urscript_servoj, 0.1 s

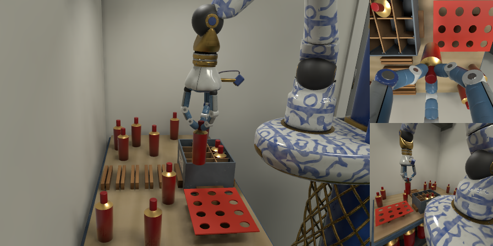R joints -53 18 -40 117 15 50 -55, 427 127 238, 1 1 -100, 51 86 1, 10, tips 0 -14 146, 11 7 146, -10 6 146. Torso joints 579. Base. Camera 583 880 485, -14 -94 -31, -99 14 4
servoj([-0.9322, 0.3156, -0.6949, 2.0395, 0.2698, 0.8666, -0.9530])
rq_move(237)
set_thumb([0.000, -0.014, 0.146])
set_index([0.011, 0.007, 0.146])
set_middle([-0.010, 0.006, 0.146])
set_torso([0.579])
set_base([0.000, 0.000, 0.0000])

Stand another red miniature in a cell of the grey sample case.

servoj([-0.9766, 0.1639, -0.7363, 2.2167, 0.1519, 0.8121, -0.8971])
rq_move(255)
set_thumb([0.000, -0.003, 0.140])
set_index([-0.003, -0.001, 0.137])
set_middle([0.004, -0.003, 0.136])
